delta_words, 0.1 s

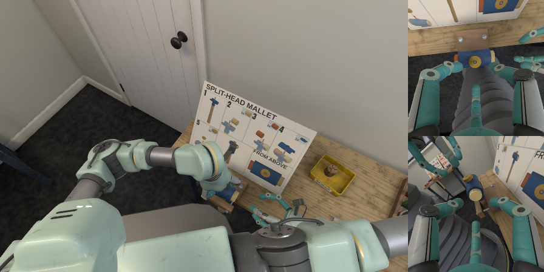R 123 828 193, -80 29 53, 48 83 28, 56, tips 0 -35 147, 32 18 147, -31 18 147. L 0 758 255, 13 99 10, 98 -12 -16, 56, tips 0 36 147, 31 -18 146, -31 -17 147. Base. Camera 964, -5 87 49, 100 6 0

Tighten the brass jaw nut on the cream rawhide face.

R right 0 tipaway 0t500500500i500500500m499500500 L left 4 up 19 near 7 tipaway 3 ccw 6 tipright 5 open 1t500500500i500500500m499499500 B500500500
